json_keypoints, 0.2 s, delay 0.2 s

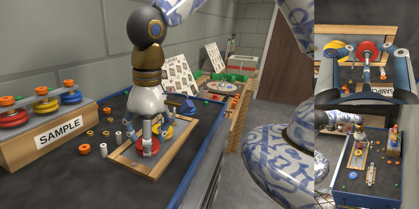R 430 268 35, 0 0 -100, 48 88 0, 53, tips 0 -34 147, 31 18 147, -30 17 147. Base. Camera 234 569 295, 45 -79 -41, -87 -50 1
{"arm": {"points": [429.6, 267.4, 155.1, 412.3, 235.5, 35.0, 447.3, 300.1, 35.3], "thumb": [0.0, -33.9, 146.6], "index": [30.7, 18.0, 146.6], "middle": [-29.9, 17.3, 146.6]}, "base": [0.0, 0.0, 0.000]}

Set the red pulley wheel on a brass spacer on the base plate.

{"arm": {"points": [429.8, 267.0, 166.8, 408.9, 230.3, 46.7, 451.1, 304.5, 47.0], "thumb": [0.0, -40.7, 146.6], "index": [35.8, 20.5, 146.6], "middle": [-35.4, 20.7, 146.7]}, "base": [0.0, 0.2, 0.000]}
